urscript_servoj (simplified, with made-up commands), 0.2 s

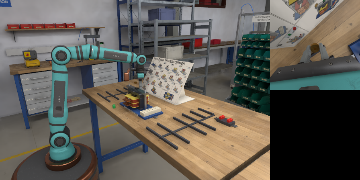R joints 28 4 98 0 78 -166, 625 -301 50, 0 0 -100, -68 -74 0, 29. Base. Camera -443 -1233 495, 70 65 -31, 67 -74 -3
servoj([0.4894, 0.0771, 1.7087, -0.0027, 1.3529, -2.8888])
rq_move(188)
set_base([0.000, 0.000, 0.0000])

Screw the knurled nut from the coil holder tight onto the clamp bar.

servoj([0.4912, 0.0749, 1.7029, -0.0027, 1.3607, -2.8907])
rq_move(211)
